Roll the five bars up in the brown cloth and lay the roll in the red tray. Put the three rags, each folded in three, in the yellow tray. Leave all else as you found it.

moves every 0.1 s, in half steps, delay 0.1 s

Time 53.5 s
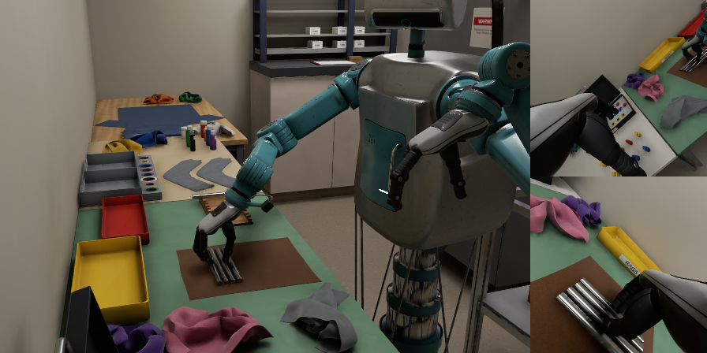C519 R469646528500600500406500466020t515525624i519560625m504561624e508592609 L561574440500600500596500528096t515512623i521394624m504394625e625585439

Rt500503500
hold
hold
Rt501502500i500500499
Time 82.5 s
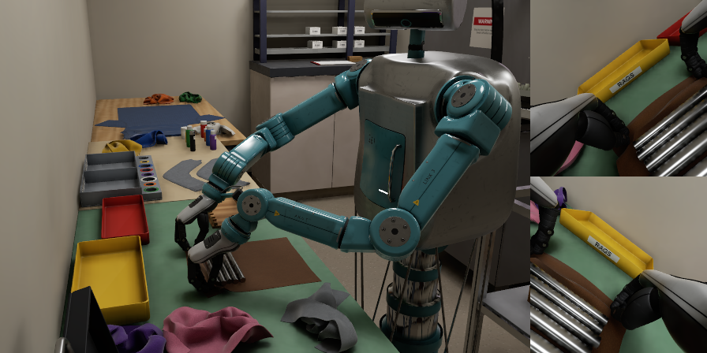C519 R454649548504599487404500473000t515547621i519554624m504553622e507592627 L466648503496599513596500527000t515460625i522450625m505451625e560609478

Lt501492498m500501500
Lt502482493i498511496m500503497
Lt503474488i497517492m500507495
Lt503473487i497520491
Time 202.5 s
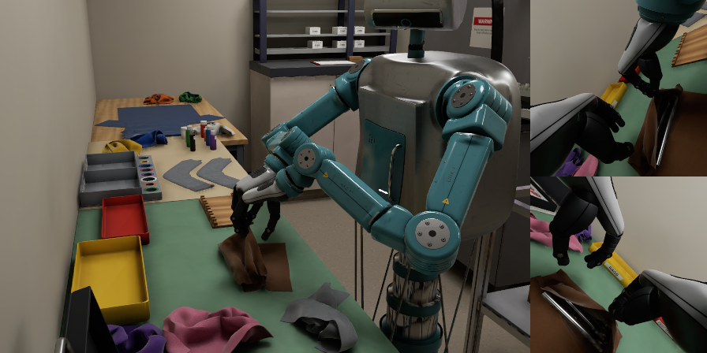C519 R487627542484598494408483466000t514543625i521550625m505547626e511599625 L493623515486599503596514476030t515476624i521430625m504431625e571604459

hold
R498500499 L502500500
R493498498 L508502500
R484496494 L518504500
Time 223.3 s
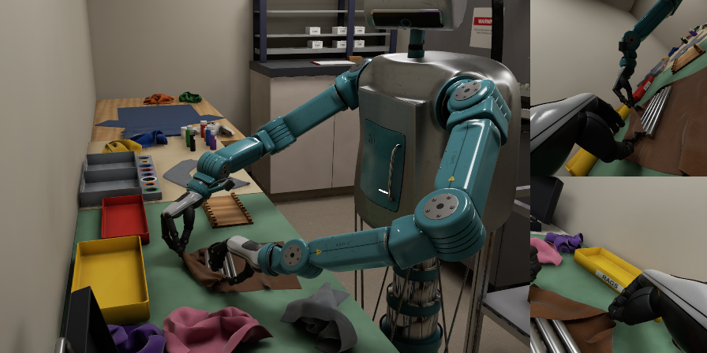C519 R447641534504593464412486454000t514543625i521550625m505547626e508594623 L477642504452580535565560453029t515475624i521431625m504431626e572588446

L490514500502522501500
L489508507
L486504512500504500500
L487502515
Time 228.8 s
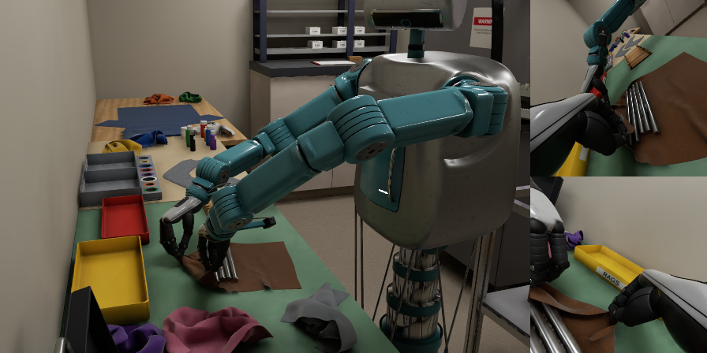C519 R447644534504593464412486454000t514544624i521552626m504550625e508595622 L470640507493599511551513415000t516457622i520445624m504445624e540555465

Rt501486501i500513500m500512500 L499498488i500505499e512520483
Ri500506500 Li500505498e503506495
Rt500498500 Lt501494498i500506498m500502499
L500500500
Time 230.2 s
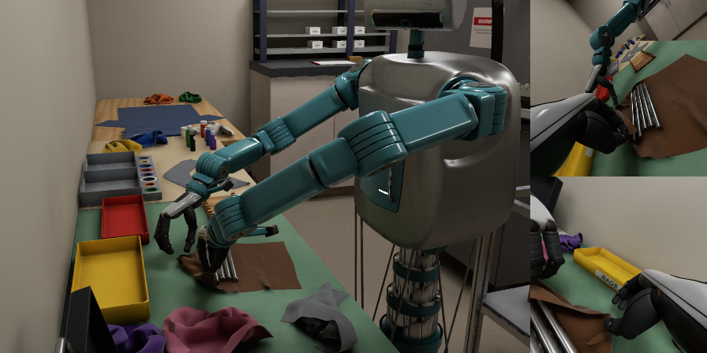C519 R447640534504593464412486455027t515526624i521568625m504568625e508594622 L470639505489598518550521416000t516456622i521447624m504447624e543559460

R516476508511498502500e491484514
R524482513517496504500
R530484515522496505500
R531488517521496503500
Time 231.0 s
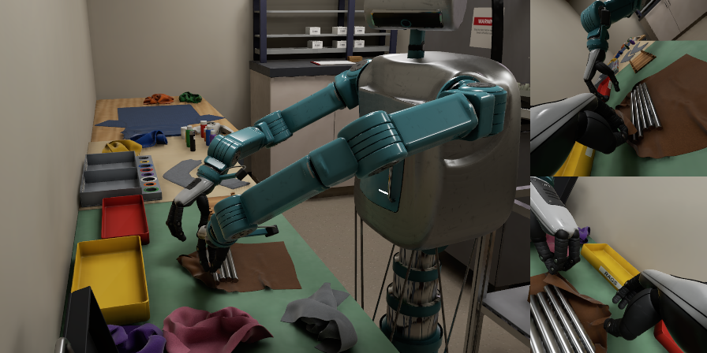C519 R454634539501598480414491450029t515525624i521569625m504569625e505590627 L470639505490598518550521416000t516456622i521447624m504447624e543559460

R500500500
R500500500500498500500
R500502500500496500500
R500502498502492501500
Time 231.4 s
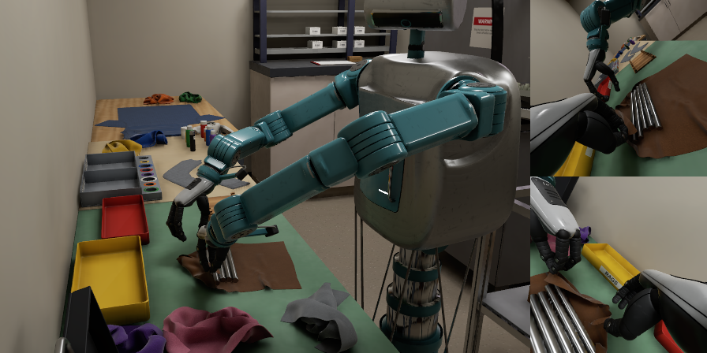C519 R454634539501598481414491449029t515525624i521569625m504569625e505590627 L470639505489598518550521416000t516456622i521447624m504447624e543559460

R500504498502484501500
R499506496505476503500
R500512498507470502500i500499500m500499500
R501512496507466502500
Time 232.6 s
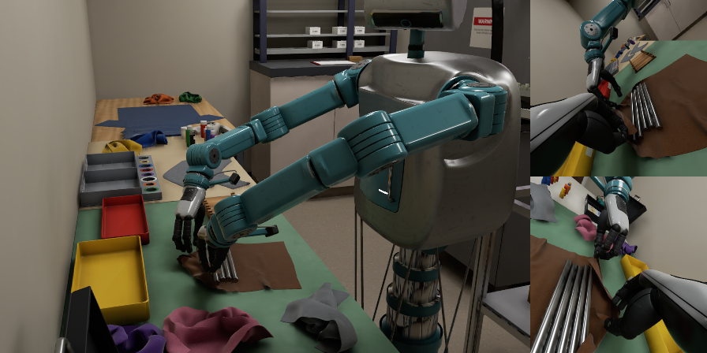C519 R454640537500600493465494407026t515526624i521568625m504567625e503585621 L470639505489598518550521416000t516456622i521447624m504447624e543559460

R501520498503484503500t500500501
R502524500502492501500
R500526500t500501500
R500526502
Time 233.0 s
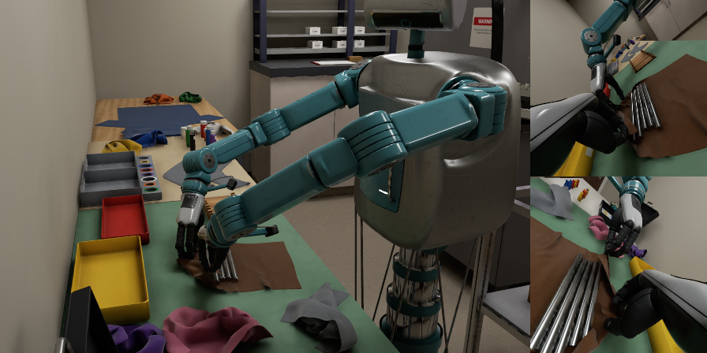C519 R454645536499600495475495403027t515526625i521568625m504567625e503586617 L470639505489598518550521416000t516456622i521447624m504447624e543559460

R500518500
hold
hold
hold
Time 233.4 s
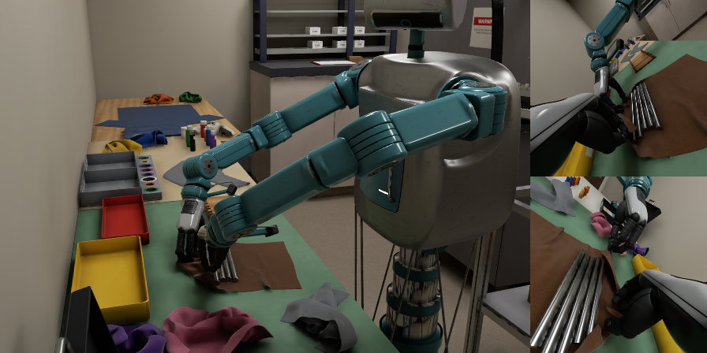C519 R454648536499600495475495403026t515527624i521568625m504567625e504588616 L470639505489598518550521416000t516456622i521447624m504447624e543559460

Lm500502500
Rt500504500i500495500m500495500
hold
Rt500504500i500495500m500495500
Rt500504500i500495500m500495500
Ri500495500m500495500 Lt501494498
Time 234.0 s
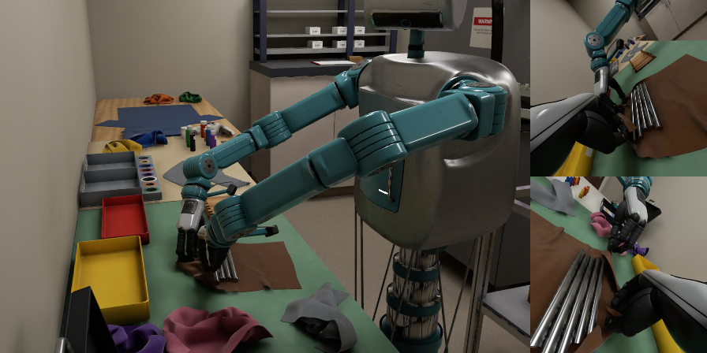C519 R454648536499600495475495403018t515530624i521563625m504563625e504588616 L470639505489598518550521416000t516456622i521447624m504448624e543559460

Rt500504500i500495500m500495500
Rt500504500i500494500m500495500
Rt500504500i500494500m500495500 Li499505498
Rt500504500i500494500m500495500 Lm500502499
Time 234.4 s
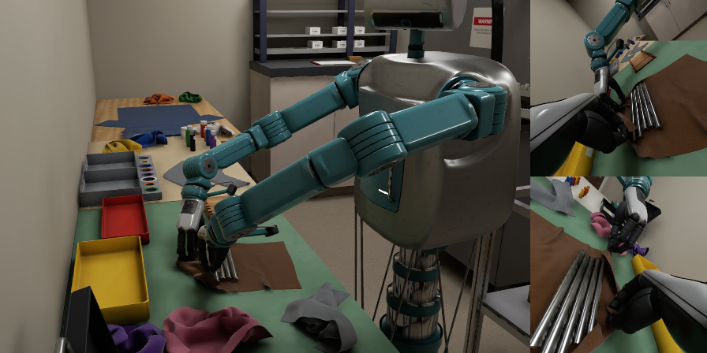C519 R454648536499600495475495403007t515534624i521557626m504557626e504588616 L470639505489598518550521416000t516456622i521446624m504447624e543559460

Rt500504500i500494499m500494500
Rt500504500i500494499m500494500
Rt500505500i500495499m500494500
Rt500506500m500496499
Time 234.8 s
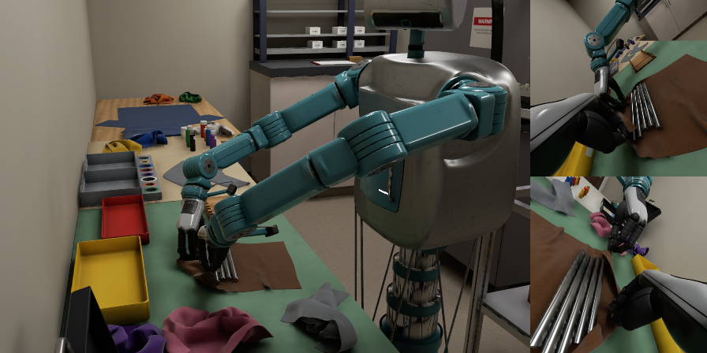C519 R454648536499600495475495403000t516537625i522551626m504551626e504588616 L470639505489598518550521416000t516456622i521446624m504448624e543559460

Rt499507500
Rt500509497i499494498m500496498
Rt501515495i498491496m501495497
Rt502518493i498488495m501493496
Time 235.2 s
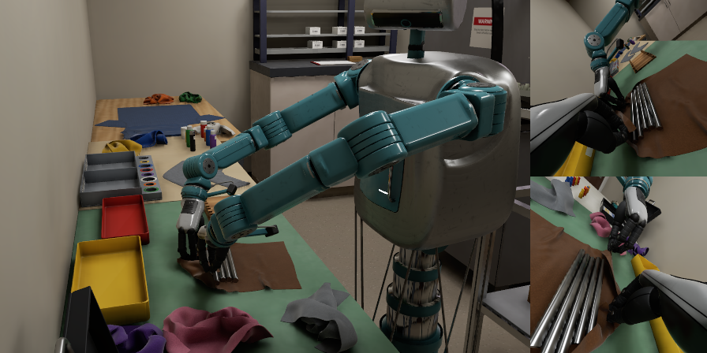C519 R454648536499600495475495403000t515538626i522550625m504549626e504588616 L470639505489598518550521416000t516456622i521446624m504448624e543559460

Rm501494497
hold
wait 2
R500498502
R500492502
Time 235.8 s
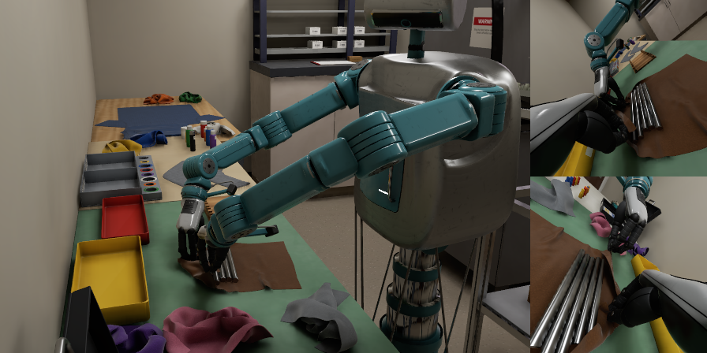C519 R454648536499600495475495403000t515538626i522549625m505548626e504588616 L470639505489598518550521416000t516456622i521446624m504448624e543559460

R501484504e495488512
R500478508e492484516
R501472512500498500500
R503472514500494500500 L500498498
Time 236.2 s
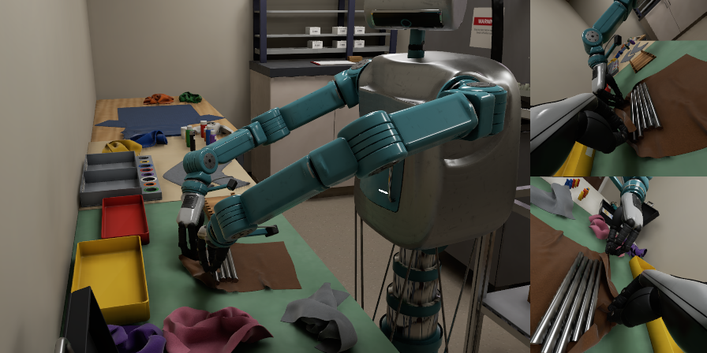C519 R454644538498600495475495403000t515538626i522548625m505548626e503586618 L470639505489598518550521416000t516456622i521446624m504448624e543559461

R505474519498488500500 L501496496
R508478525500484498500 L502496491
R509482531500480498500 L504496489
R510484533500478500500 L504494489
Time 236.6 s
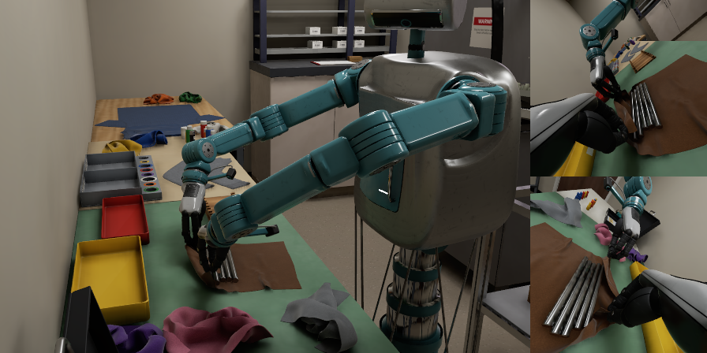C519 R456639542499600495484495401000t515538626i522548625m505548626e502584623 L470638503489598518550521416000t516456622i521446624m504448624e543559460

R510486535500476500500 L504494489
R511486530500478500500 L504494491
R507492519500486500500
hold
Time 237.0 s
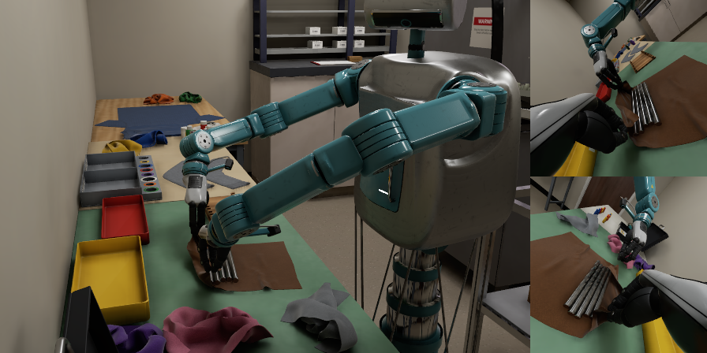C519 R458636549499600494500494400000t515539625i522548625m505548626e502583628 L471637501489598518550521416000t515455622i521446624m504449624e544558458

L500500498
Lt500503503i500501502m500502502
L500500500m500501502
Lt500501502i500504500
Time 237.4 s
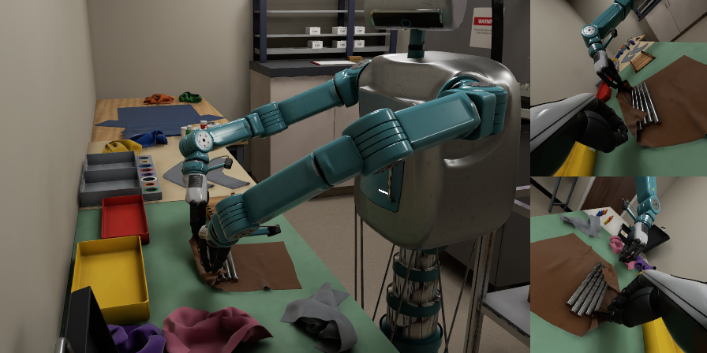C519 R458636549500600494501494400000t515539625i522548625m505548626e502583628 L471637501489598518550521416000t515457623i521446626m504449625e544558458

R500500502 Lt500497499i500505498m500501499
R503500503 L500500502500498500500t501493498i500507498m500502499
R508500506 L505498503502494501500t501494498i500505498
R514500509 L507494504502490501500t501500499i500500499m500497500
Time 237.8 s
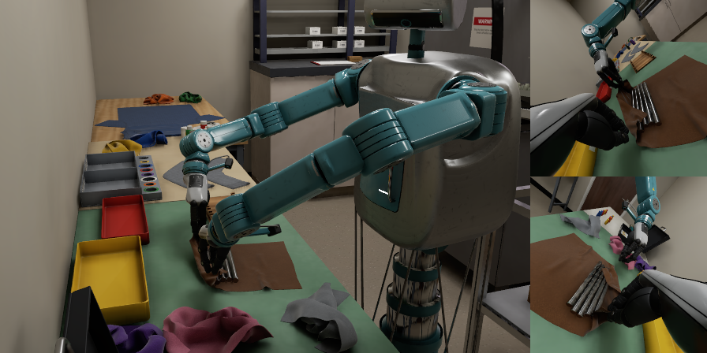C519 R459636549500600494501494400000t515539625i522548625m505548626e502583629 L471637501489598518551521416000t515457624i521448626m504450625e544558458

R521502509 L510492506502486501500t500504500i500494500m500494500
R525502510 L512492507503484503500t500511500i500487501m500492499
R526504512 L514494507502484501500t500505500i500496500m500495500
R526506512501498498500 L514494509500484500500t500508500i500494499m500492500
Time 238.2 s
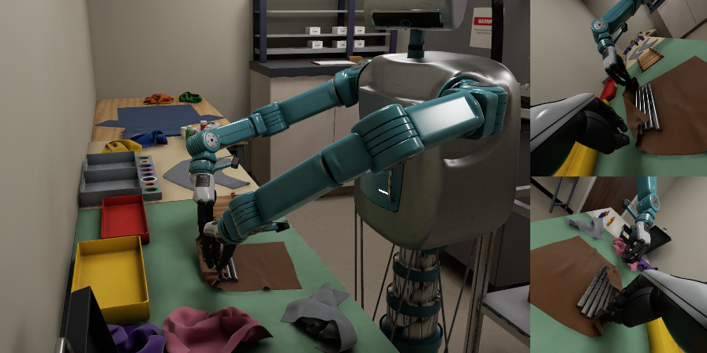C519 R463636551499600494501494400000t515539625i522548625m505548626e504584633 L473635503485597518559524423007t515464624i522440626m504444624e547556454

R524510513502496500500 L515496513497484497500t500504500i500499499m500495501
R523514511500496500500 L514496515495484495500t500508501i500493500m500492501
R523516509500494500500 L516498515492486492500t500504500i500496500m500496500
R522518507500492500500 L518498514491486490500t500505500i500495500m500495500
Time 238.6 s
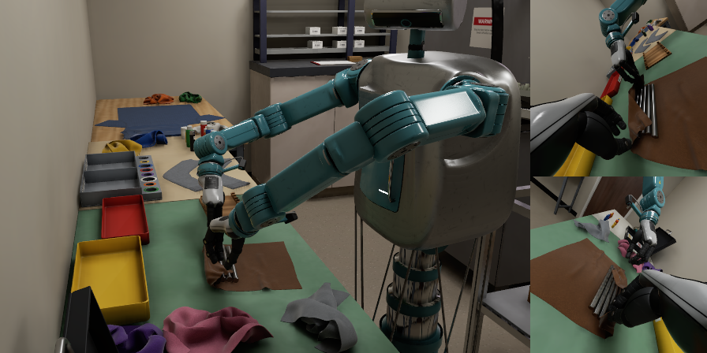C519 R468639554500600495504495400000t515539625i522549625m505549627e505586638 L476635505486598514568520430019t515470625i522436625m504436625e548550453

R523518509500494500500 L517500512491486490500t500504500m500497500
R523518509500494500500 L516500515491488490500t500504500i500497500m500496500
R516514506500494500500 L513498511492490492500
R509508504
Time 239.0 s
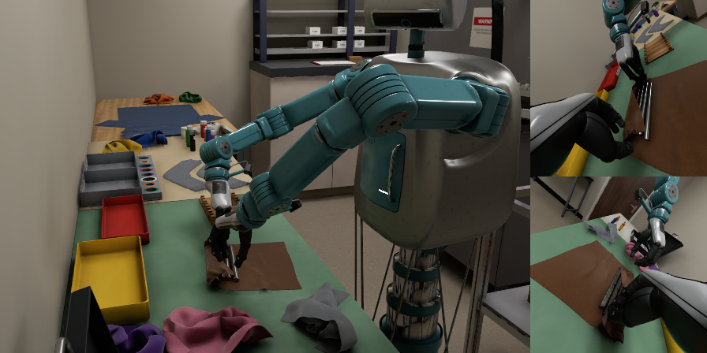C519 R473642555500600495509495401000t515539625i522549625m505549627e507588640 L480634508492599507576510436028t515475624i522432625m504432625e545541459

hold
hold
hold
hold
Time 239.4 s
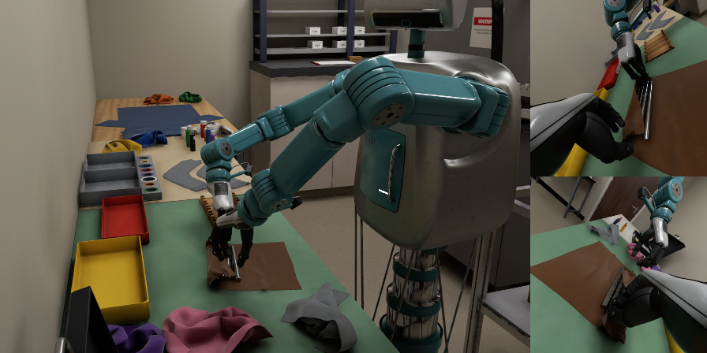C519 R474643555500600495510495401000t515539625i522549625m505549627e507588641 L480634508493600506577509437030t515476624i522431625m504431625e544538461

hold
hold
hold
hold
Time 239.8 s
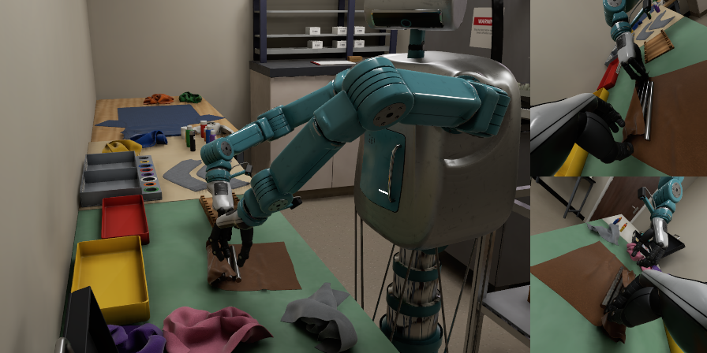C519 R474643556500600495510495401000t515539625i522549625m505549627e507588640 L480634508493600506577509437030t515476624i522431625m504431625e544538461

hold
hold
hold
hold
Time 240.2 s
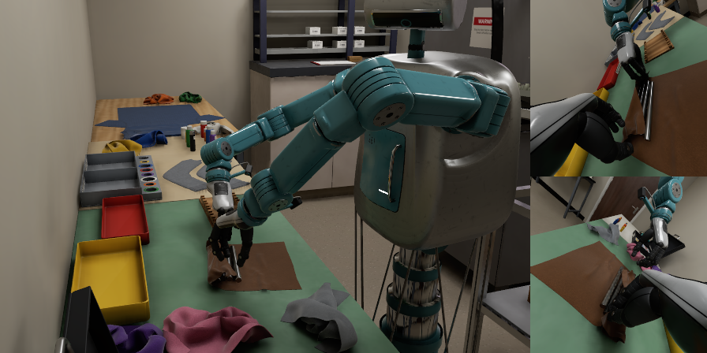C519 R474643556500600495510495401000t515539625i522549625m505549627e507588640 L480634508493600506577509437030t515476624i522431625m504431625e544538461

hold
hold
hold
hold
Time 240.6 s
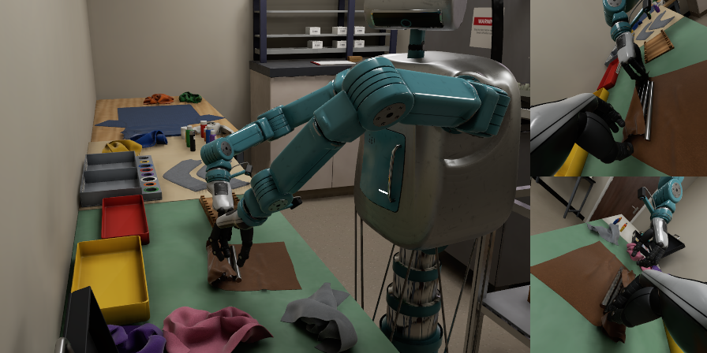C519 R474643556500600495510495401000t515539625i522549625m505549627e507588640 L480634508493600506577509437030t515476624i522431625m504431625e544538461

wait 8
Le500500500
Le502506493
Le500502500
Le504510491
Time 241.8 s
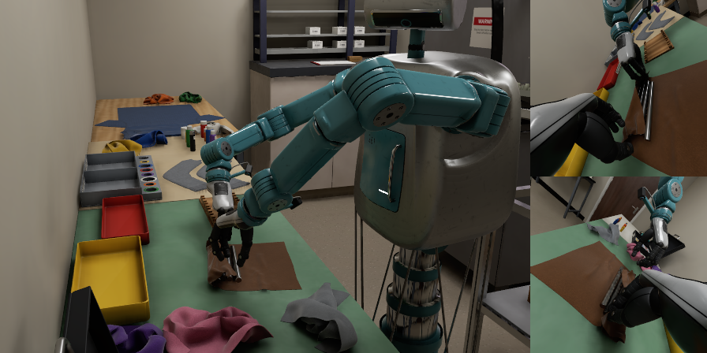C519 R474643556500600495510495401000t515539625i522549625m505549627e507588640 L480634508493600506577509437030t515476624i522431625m504431625e544538461

R500500500 Le504510491
Le504510491
Le504510491
Le506510490
L500500500e504510491
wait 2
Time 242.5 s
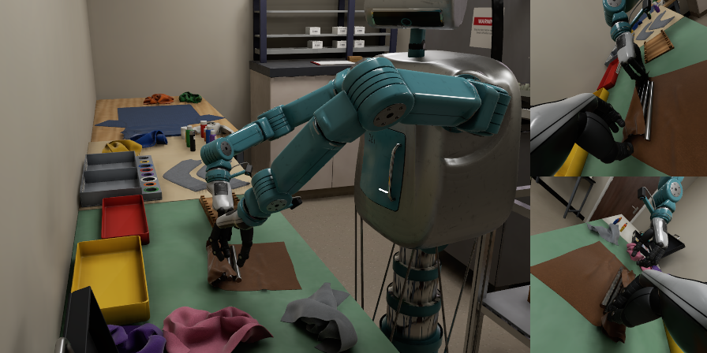C519 R473643555500600495510495401000t515539625i522549625m505549627e508588640 L480634508493600506577509437030t515476624i522431625m504431625e544538461

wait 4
Re500500500 L502508510496500493500e488496517
L502516518491500488500e477490541
L503518520487500487500e472490548
L500518518487500487500e481502533
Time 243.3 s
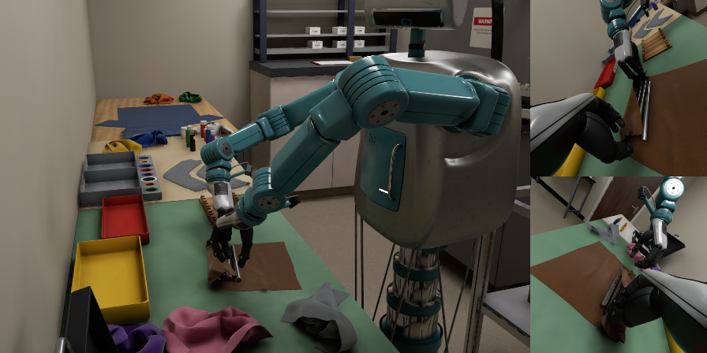C519 R474643555500600495510495401000t515539625i522549625m505549627e508588640 L481636509498600503577503436030t515476624i522431625m504431625e541538465

L500518516487500487500e481506533
L501520514488498486500e480508536
L501518512491500490500e484508528
L500516508496500493500e490508519
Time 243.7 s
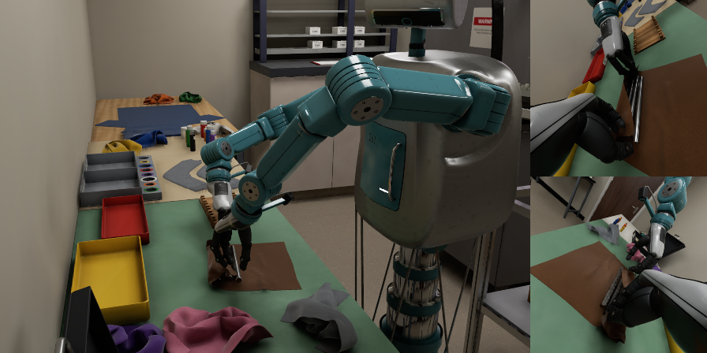C519 R474643555500600495510495401000t515539625i522549625m505549626e508588640 L482640513508599493577490437030t515476624i522431625m504431625e537538472

L501514504e494510510
L502514501e498512500
L501512496
L502508491
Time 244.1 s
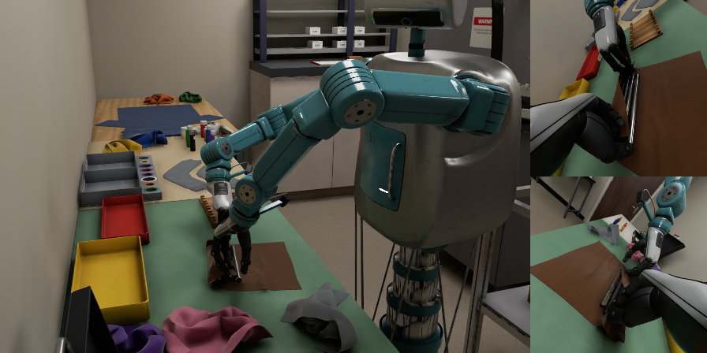C519 R473643555500600495510495401000t515539625i522549625m505549627e508588640 L482643514511599492576486437030t515476624i522431625m504431625e536541475

L505504488
L507500486
L506500484498500500500
L506500484
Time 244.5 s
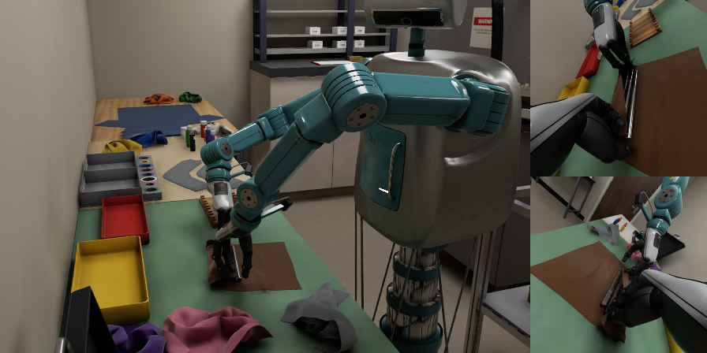C519 R473643556500600495510495401000t515539625i522549625m505549627e508588640 L483644511511599492576486437030t515476624i522431625m504430625e536541473

L506502484
L506502484
L507504486
L505504485
